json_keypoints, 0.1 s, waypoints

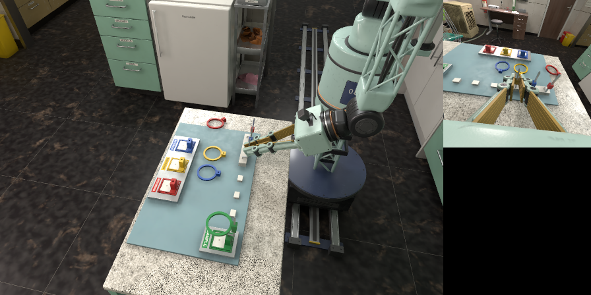R 607 -390 82, 1 -84 -54, -100 -1 0, 10. Base. Camera 1276 -342 788, -67 -15 -73, -21 98 0
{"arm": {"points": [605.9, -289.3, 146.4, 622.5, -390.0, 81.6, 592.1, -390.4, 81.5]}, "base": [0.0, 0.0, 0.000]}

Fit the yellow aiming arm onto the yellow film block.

{"arm": {"points": [605.8, -289.3, 161.4, 617.3, -390.1, 96.5, 597.3, -390.4, 96.5]}}
